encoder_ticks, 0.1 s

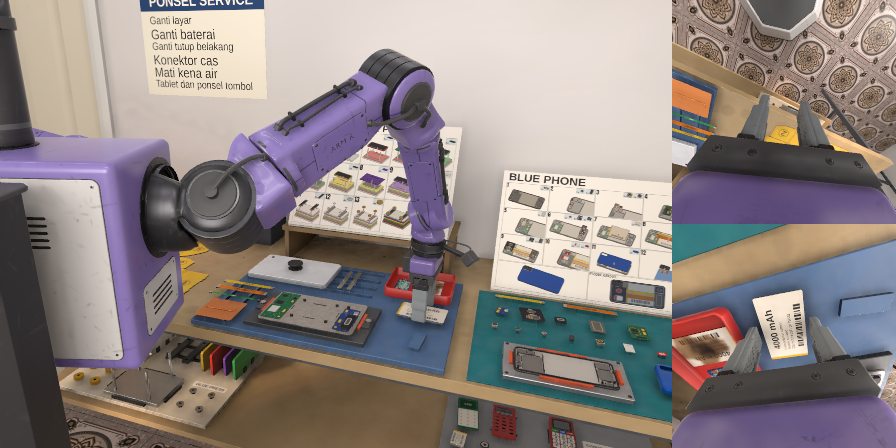R joints 144 47 -22 91 138 45 76, 411 -566 35, 0 0 -100, -93 36 0, 68. L joints 113 37 70 132 75 88 -115, 327 73 141, 0 0 -100, 0 100 0, 40. Torso joints 772. Camera -515 -399 527, 95 2 -32, 2 -100 1
3690,2578,1795,3088,3613,2564,2917,68,3338,2463,2847,3552,2901,3045,743,40,772

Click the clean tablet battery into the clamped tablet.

3686,2579,1797,3088,3612,2560,2919,68,3338,2464,2847,3552,2901,3045,743,40,772
